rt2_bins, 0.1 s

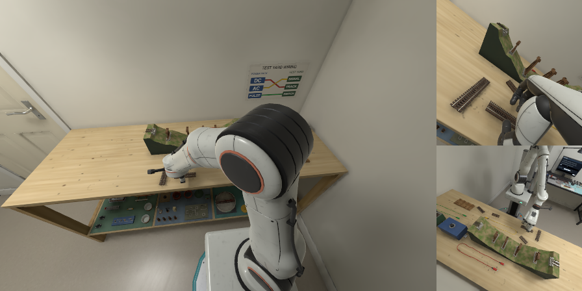R 498 293 31, 0 1 -100, 100 0 0, 26, tips 23 33 154, 24 99 156, 9 62 105, -14 57 94, -30 56 84. Base. Camera 21 149 726, 69 -7 -72, -10 -99 0

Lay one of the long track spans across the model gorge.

0 127 127 124 128 128 128 206 128 128 128 128 128 128 128 128 128 128 128 128 128 128 128 128 128 128
